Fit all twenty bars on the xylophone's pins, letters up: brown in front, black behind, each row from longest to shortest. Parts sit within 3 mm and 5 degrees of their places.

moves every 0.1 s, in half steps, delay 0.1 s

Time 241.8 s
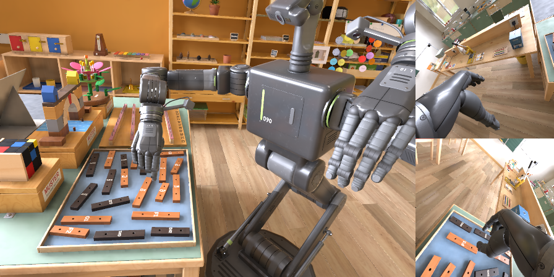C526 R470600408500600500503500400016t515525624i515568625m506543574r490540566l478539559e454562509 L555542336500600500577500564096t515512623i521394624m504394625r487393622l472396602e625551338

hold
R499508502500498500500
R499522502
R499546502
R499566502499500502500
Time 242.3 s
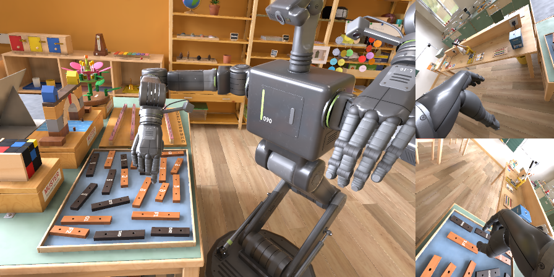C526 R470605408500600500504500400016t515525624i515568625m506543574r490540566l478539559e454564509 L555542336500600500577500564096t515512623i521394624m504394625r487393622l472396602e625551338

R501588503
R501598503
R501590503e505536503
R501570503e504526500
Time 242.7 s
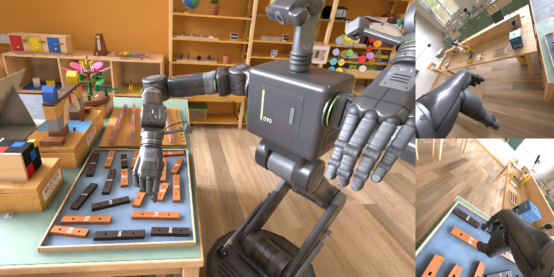C526 R470623408500600500504500400016t515525624i515568625m506543574r490540566l478539559e455573509 L555542336500600500577500564096t515512623i521394624m504394625r487393622l472396602e625552338

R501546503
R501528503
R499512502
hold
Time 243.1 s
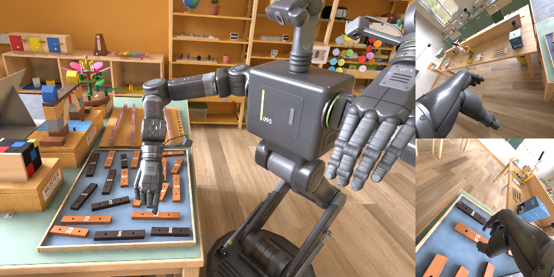C526 R470630408500600500504500400016t515525624i515568625m506543574r490540566l478539559e456575509 L555542336500600500577500564096t515512623i521394624m504394625r487393622l472396602e624552338

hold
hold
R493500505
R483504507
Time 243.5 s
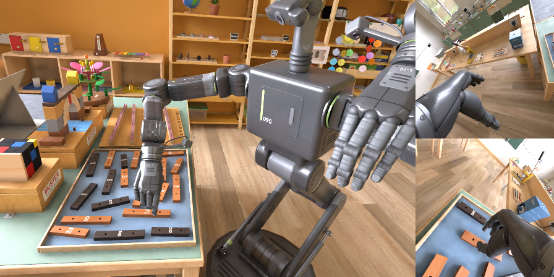C526 R469630408500600500504500400016t515525624i515568625m506543574r490540566l478539559e456575510 L555542336500600500577500564096t515512623i521394624m504394625r487393622l472396602e624552338

R478506509
R479504508
R487502505
hold
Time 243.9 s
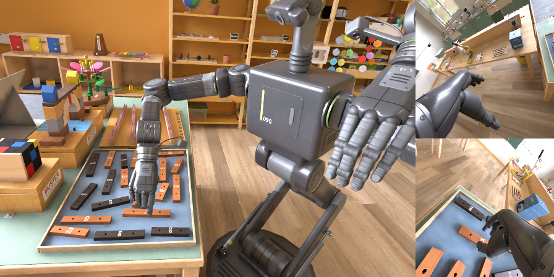C526 R465632409500600500504500400016t515525624i515568625m506543574r490540566l478539559e456576511 L555542336500600500577500564096t515512623i521394624m504394625r487393622l472396602e624552338

R501498503
hold
hold
R490498506
R480498508
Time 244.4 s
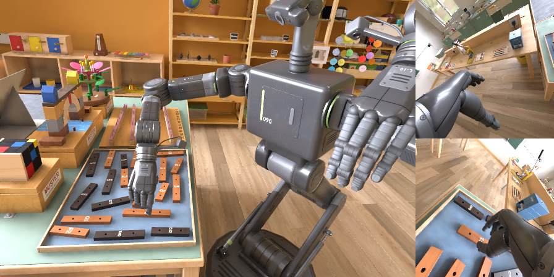C526 R465632410500600500504500400016t515525624i515568625m506543574r490540566l478539559e456575511 L555542336500600500577500564096t515512623i521394624m504394625r487393622l472396602e625552338

R483498507
hold
R499496502
hold
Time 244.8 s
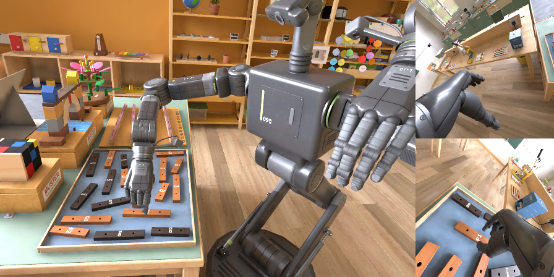C526 R462632410500600500504500400016t515525624i515568625m506543574r490540566l478539559e456575512 L555542336500600500577500564096t515512623i521394624m504394625r487393622l472396602e625552338

hold
hold
R501516503
R501532503
R501536503
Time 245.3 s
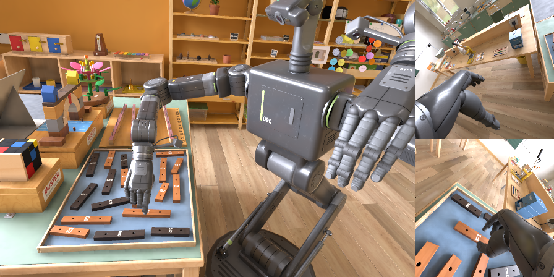C526 R462634411500600500504500400016t515525624i515568625m506543574r490540566l478539559e456577512 L555542336500600500577500564096t515512623i521394624m504394625r487393622l472396602e624552338

R500524500498502499500
R502512501
R503504504500500500500
Ri499502500
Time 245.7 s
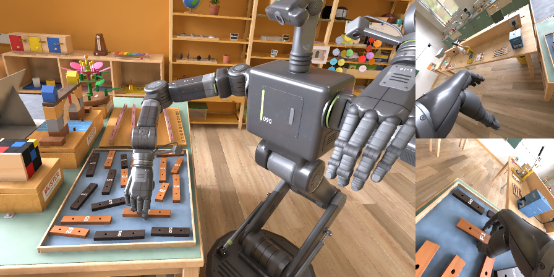C526 R462637410500600499503499400015t515525624i515567625m506543574r490540566l478539559e457578512 L555542336500600500577500564096t515512623i521394624m504394625r487393622l472396602e624552338

Ri500502501
hold
R501502503t501504501i500497501
R501498503t500504500i500496500
Rt500505500i500495500
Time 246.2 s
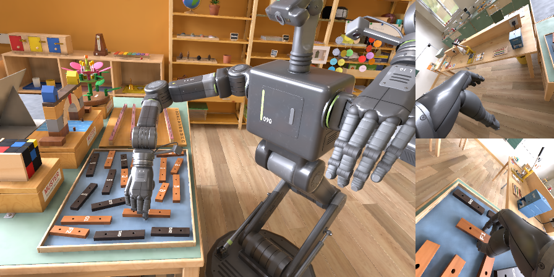C526 R462637410500600499504499400013t515527625i515567626m506543574r490540566l478539559e457578512 L555542336500600500577500564096t515512623i521394624m504394625r487393622l472396602e624552338

R501498503t500505500i500493500
Rt500499500i500496500
Rt500504499i500495498
Rt501505498i501494497m500500497r500500497l501500498
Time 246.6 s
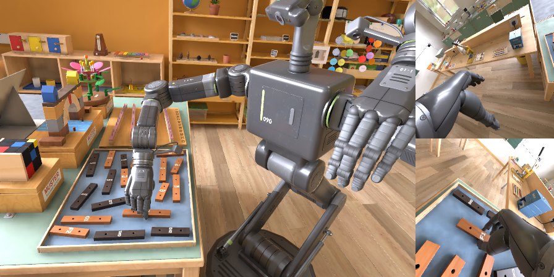C526 R462637410500600500504500400011t515527625i515564626m506543574r490540566l478539559e457578512 L555542336500600500577500564096t515512623i521394624m504394625r487393622l472396602e624552338

Rt501509498i501494498
R501492503m500500497r500500497l501500497
R501480503t500507499m500500497r500500497
R497458505500502500500i501493499m500500497r500501498l500500498
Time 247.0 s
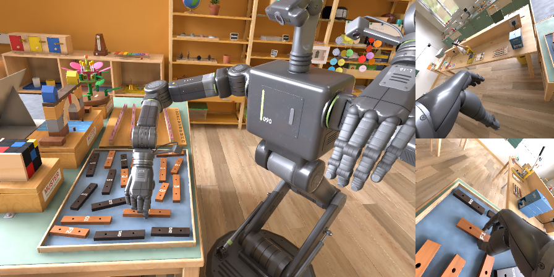C526 R462636411500600500504500400009t515529624i515564626m506544570r490540562l479539556e457577512 L555542336500600500577500564096t515512623i521394624m504394625r487393622l472396602e624552338

R492434512500508500500e495466515
R484420528500518500500e496458531
R474418545500528500500m500500499r500501498l500501499e499458548
R464432561500536500500
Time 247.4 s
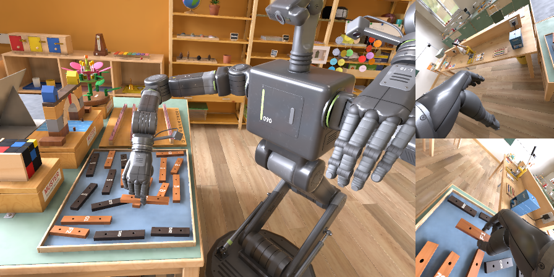C526 R459622415500600500493500400010t515529625i515564626m506544568r490541561l479540555e456570518 L555542336500600500577500564096t515512623i521394624m504394625r487393622l472396602e625551338

R460450565500540500500
R462472566500542500500
R464486567500542500500
R465494568500540500500
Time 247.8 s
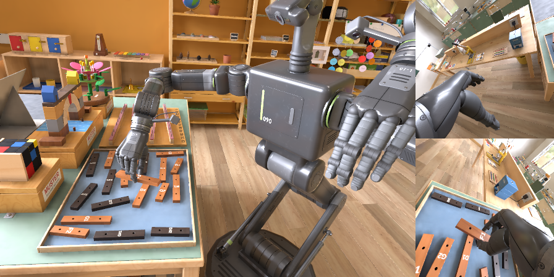C526 R452615428500600499465499406010t515529625i515564626m506544568r490541560l478540554e459567530 L555542336500600500577500564096t515512623i521394624m504394625r487393622l472396602e625552338

R466498566500540500500
R466498566502540501500
R468498567502542501500
R470498568500542500500
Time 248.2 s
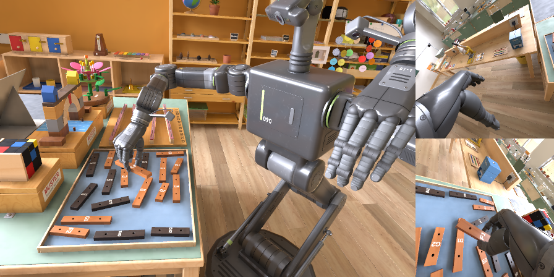C526 R444615442500600500440500420010t515529625i515564626m506544568r490541560l478540554e463565541 L555542336500600500577500564096t515512623i521394624m504394625r487393622l472396602e625552338

R472498567500542500500
R474498568500540500500
R476498568502540501500
R478498569502540501500
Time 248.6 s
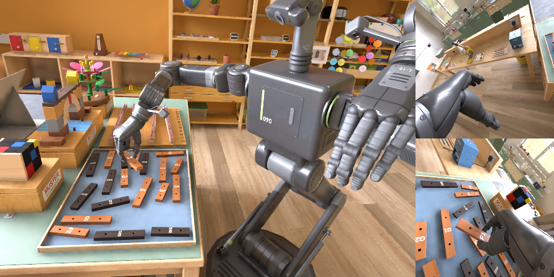C526 R439615455500600499420499440010t515529625i515564626m506544568r490541560l478540554e468563549 L555542336500600500577500564096t515512623i521394624m504394625r487393622l472396602e625552338

R481498568502542501500
R482498569500542500500
R487498569500542500500
R488498572500542500500
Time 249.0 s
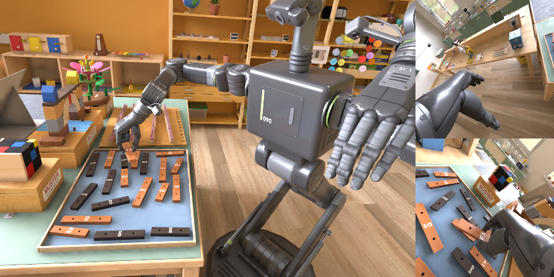C526 R435615469500600499406499466010t515529625i515564626m506544568r490541560l478540554e472561556 L555542336500600500577500564096t515512623i521394624m504394625r487393622l472396602e625552338

R490498571500540500500
R493498570502540501500
R495498571502542501500
R498498570501542498500
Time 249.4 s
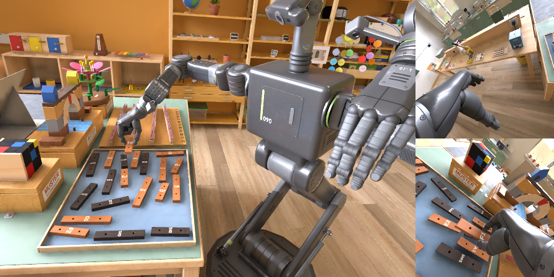C526 R434615483499600500400499494010t515529625i515564626m506544568r490541560l478540554e477558562 L555542336500600500577500564096t515512623i521394624m504394625r487393622l472396602e625552338

R501498572501542498500
R504498571500540500500
R505498573502540501500t502507498
R507498572502542501500
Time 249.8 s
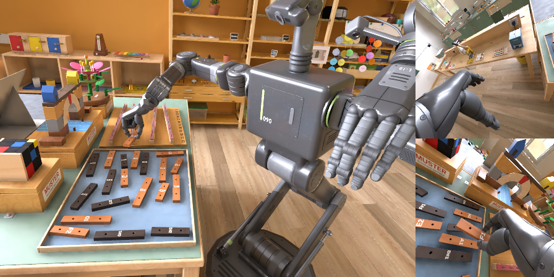C526 R434615497499600499402500522010t515529625i515564626m506544568r490541560l478540554e483555567 L555542336500600500577500564096t515512623i521394624m504394625r487393622l472396602e625552338

R511498574503542499500
R512498572500540500500e530492521
R516498574500540500500
R518498573500542500500
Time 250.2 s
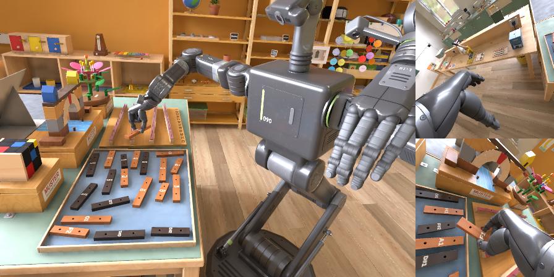C526 R436615512499600500413500549010t516529624i515564626m506544568r490541560l478540554e489552571 L555542336500600500577500564096t515512623i521394624m504394625r487393622l472396602e625552338

R519498576501542498500
R520498574500542500500
R523498573502540501500
R524498574502542501500t500507499
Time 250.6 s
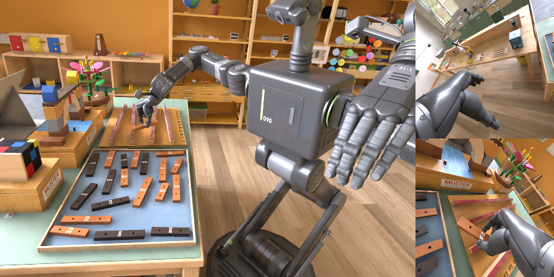C526 R440615527499600500430500572010t516529624i515564626m506544568r490541560l478540554e497549576 L555542336500600500577500564096t515512623i521394624m504394625r487393622l472396602e625552338

R524498576501542498500
R526498575501542498500
R528500576500542500500
R529504574502540501500e542492518
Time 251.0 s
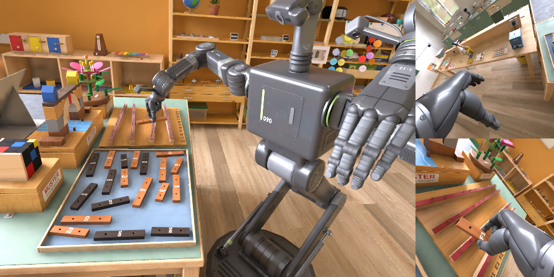C526 R445615542500600500454500589010t516529625i515564626m506544568r490541560l478540554e505546579 L555542336500600500577500564096t515512623i521394624m504394625r487393622l472396602e625552338

R528510576500540500500
R527518568501536498500
R523526558501532498500
R515528538502522501500
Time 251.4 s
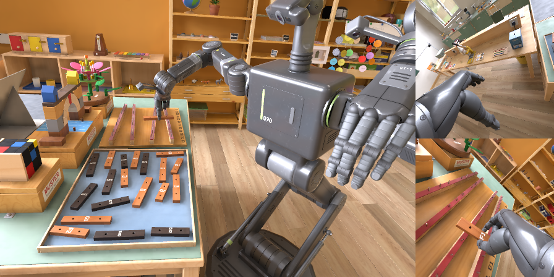C526 R451619556500600500478500598010t516529625i515564626m506544568r490541560l478540554e511544581 L555542336500600500577500564096t515512623i521394624m504394625r487393622l472396602e625551338

R507526519502512501500
R504518506
R500508500
hold
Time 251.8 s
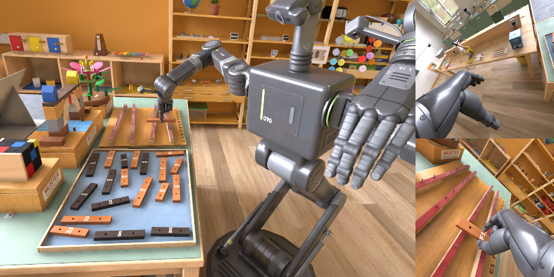C526 R452623559500600501483499599010t516529625i515564626m506544568r490541560l478540554e511544581 L555542336500600500577500564096t515512623i521394624m504394625r487393622l472396602e625551338

hold
hold
Rt499507498
hold
R498498495
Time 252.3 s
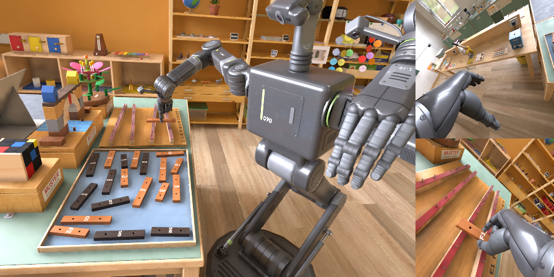C526 R452623559500600501483499599010t515529625i515564626m506544568r490541560l478540554e510544581 L555542336500600500577500564096t515512623i521394624m504394625r487393622l472396602e625551338

hold
hold
hold
R500500496500502500500
R501502494
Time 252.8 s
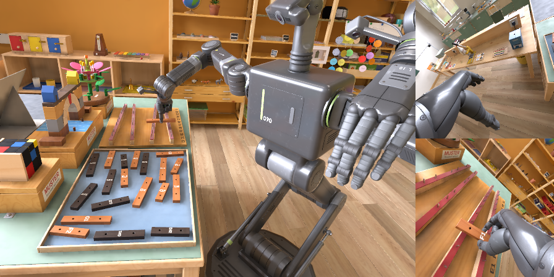C526 R452623558500600501483499599010t514529624i515564626m506544568r490541560l478540554e510544581 L555542336500600500577500564096t515512623i521394624m504394625r487393622l472396602e625551338

R500504496500502500500
R501504498
R500506500
R501508498
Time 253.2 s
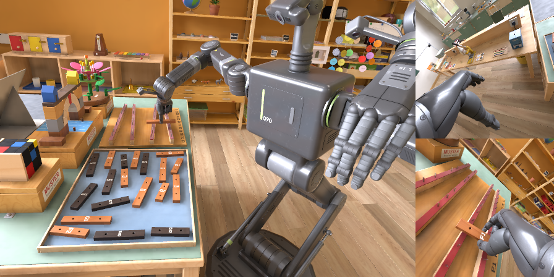C526 R452624558500600501484499599010t514529624i515564626m506544568r490541560l478540554e509545580 L555542336500600500577500564096t515512623i521394624m504394625r487393622l472396602e625551338

R501510498
R499510497
R498508499
Rt502506499
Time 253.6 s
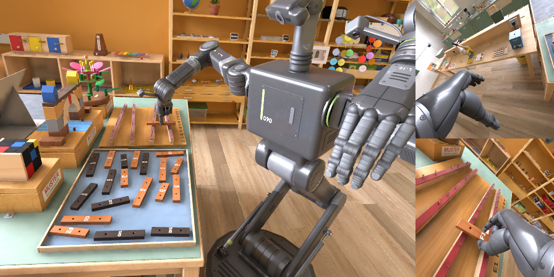C526 R452627558500600500484500599010t514529624i515564626m506544568r490541560l478540554e508545580 L555542336500600500577500564096t515512623i521394624m504394625r487393622l472396602e625551338

hold
hold
R501506498t500504499i500497499
R501512498t499500500i500501500
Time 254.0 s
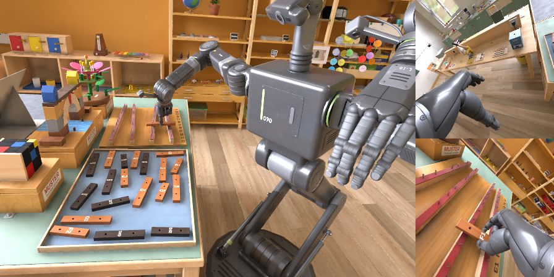C526 R452627558500600500484499599010t515529625i515564626m506544568r490541560l478540554e508545580 L555542336500600500577500564096t515512623i521394624m504394625r487393622l472396602e625551338

R500512500t499499500i500501500
R500504500t500498500i500501500
Rt500498500i500502500
R501496498t500497500i500503500
R501486498t500497500i500505500m500500502r500500502l500500502
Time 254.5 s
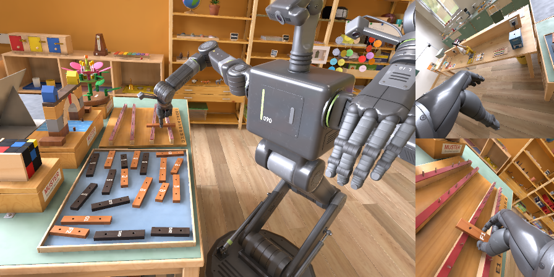C526 R452629558500600500484500599013t515526625i515566626m506544568r490541560l478540554e507545580 L555542336500600500577500564096t515512623i521394624m504394625r487393622l472396602e625551338

R497474496t501498500i500503500m500499503r500500503l501499503
R488454483500496500500i500501499m500499504r500500503l501498503
R474442466500492500500m500499503r500500503l501499503e492510498
R455444441500484500500t500501500m500500502l500500502e464520487
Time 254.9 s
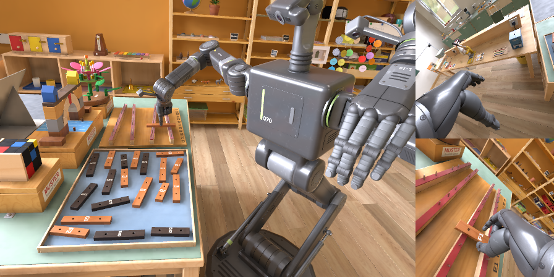C526 R450623556500600501483499598017t515524625i515569626m506543571r490541563l479539557e507545580 L555542336500600500577500564096t515512623i521394624m504394625r487393622l472396602e625551338

R440458422500480500500m500501502r500500502e440528478
R431476412500476500500l500500501
R428488405500474500500m500501502r500499501
R430496405500474500500r500499501
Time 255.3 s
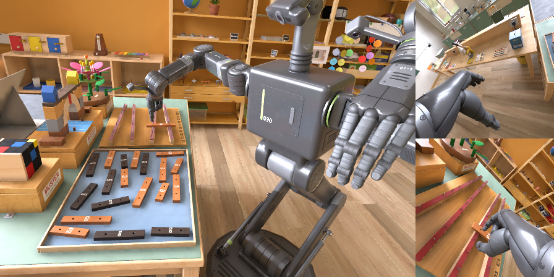C526 R439615541500600500469499595016t515525625i516569625m506543573r490541565l479539559e494551574 L555542336500600500577500564096t515512623i521394624m504394625r487393622l472396602e625551338

R434498402500474500500
R438498399500472500500
R442500399500470500500
R448500395499470502500
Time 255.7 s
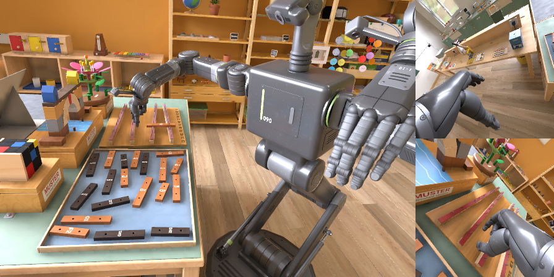C526 R425615521500600501452500588016t515525625i516569625m506544574r490540566l479539559e478557563 L555542336500600500577500564096t515512623i521394624m504394625r487393622l472396602e625551338

R456500392499470502500
R466498391499468502500
R477498387500466500500
R493498386500464500500e461514439
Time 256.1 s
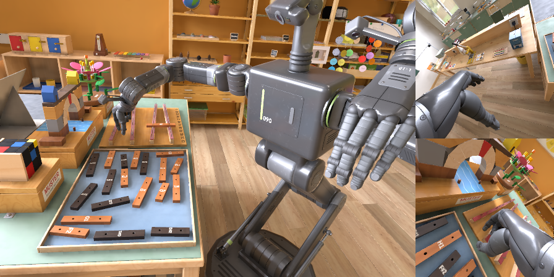C526 R417615500500600501434499575016t515525625i516569625m506544574r490540566l479539559e468562549 L555542336500600500577500564096t515512623i521394624m504394625r487393622l472396602e625551338

R508498386499464502500e465510439
R525496388497464501500e470506443
R538498392497464501500
R551498398500464500500
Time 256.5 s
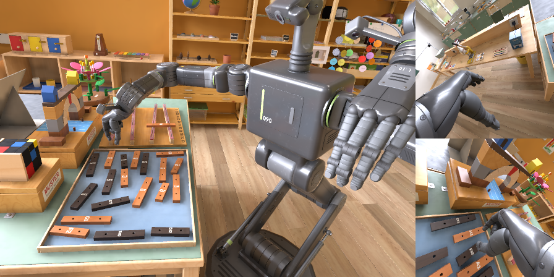C526 R419615477500600500417500556016t515525625i516569625m506544574r490540566l479539559e461564537 L555542336500600500577500564096t515512623i521394624m504394625r487393622l472396602e624552338

R561498401500464500500
R571498408498466499500
R576500415498470499500e484508446
R581506419500470500500e486510442
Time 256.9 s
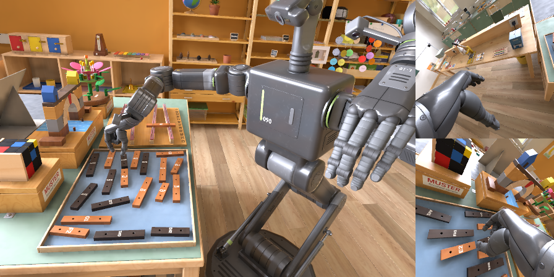C526 R431615457500600500406500535016t515525625i516569625m506544574r490540566l479539559e457567526 L555542336500600500577500564096t515512623i521394624m504394625r487393622l472396602e624552338

R582516422500472500500e488514437
R581534428500472500500e493526437
R575548436498476499500e497532441
R556558453498482499500e501534456
